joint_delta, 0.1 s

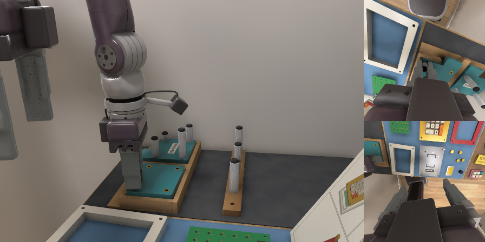R joints 6 6 25 131 0 19 -6, 306 -214 1087, 0 0 -100, 0 -100 0, 94. L joints -30 54 18 96 -2 10 -153, 389 -1 902, 1 0 -100, 10 99 0, 15. Torso joints 857. Camera 456 -548 1203, 4 94 -34, 100 -5 -3

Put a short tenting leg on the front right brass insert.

L502501498499522505481515
